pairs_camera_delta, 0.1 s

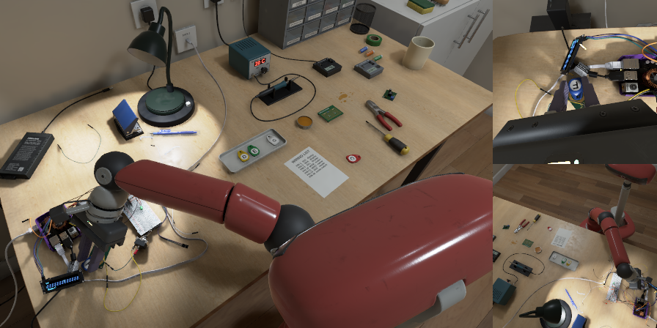R -338 207 689, -39 87 31, -79 -49 38, 27. Camera 693, 3 -63 -77

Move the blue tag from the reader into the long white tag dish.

position x=-1 y=-4 z=-6 grip=-27
